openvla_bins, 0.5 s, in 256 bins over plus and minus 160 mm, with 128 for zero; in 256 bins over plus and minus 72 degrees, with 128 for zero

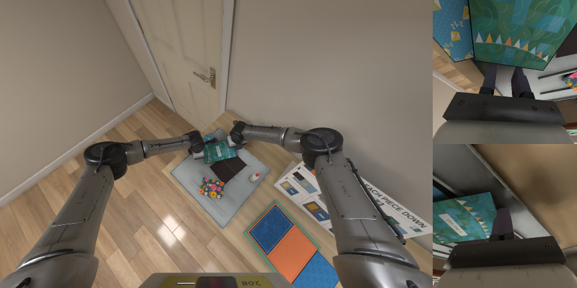R 111 11 836, 1 41 91, 97 -23 9, 0. L -97 58 816, 0 41 91, 25 88 -40, 30. Base. Head 0 66. Camera 802, 0 -41 -91

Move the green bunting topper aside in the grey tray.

127 122 115 128 128 128 0 127 122 115 128 128 128 81 128 128 128 128 128
